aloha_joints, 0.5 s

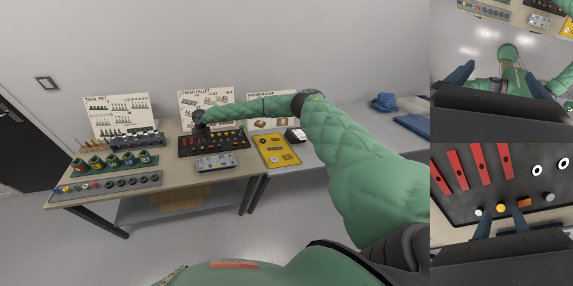R joints 82 27 -106 89 -97 71 -116, 808 -46 66, 0 0 -100, 1 -100 0, 43. L joints 161 53 -105 112 -34 113 -116, 419 263 870, 0 0 -100, 0 -100 0, 110. Torso joints 829. Base. Head -10 45. Camera 143 -11 740, 69 -12 -71, -17 -98 0
[2.813, 0.933, -1.839, 1.949, -0.600, 1.968, -2.017, 1.00, 1.435, 0.468, -1.848, 1.554, -1.701, 1.231, -2.026, 0.40, 0.829, 0.000, 0.000, 0.000, -0.175, 0.784]

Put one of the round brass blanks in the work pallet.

[2.812, 0.933, -1.839, 1.949, -0.600, 1.968, -2.017, 1.00, 1.409, 0.457, -1.855, 1.530, -1.718, 1.211, -2.030, 0.40, 0.829, 0.000, 0.000, 0.000, -0.175, 0.784]
